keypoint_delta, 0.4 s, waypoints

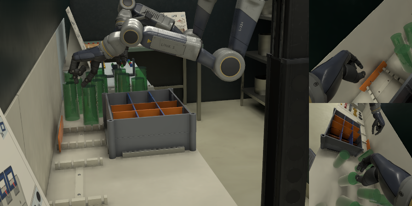R -132 284 1606, 0 100 0, -26 0 -96, 15, tips 15 32 124, 23 62 125, 6 62 125, -10 40 66, -22 39 59. L -243 281 1259, -35 93 7, 91 36 -20, 2, tips 16 -34 124, 16 -58 124, 6 -44 74, -10 -40 65, -21 -39 59. Base. Camera 475, -1 27 96, 100 3 0

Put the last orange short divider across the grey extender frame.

R500500500499500496501500504t500501500i500500500m500499500r500500500l501500500 L454572510485496476478489461t499502501i499496502m500500500r500500500l500500501 B500500500
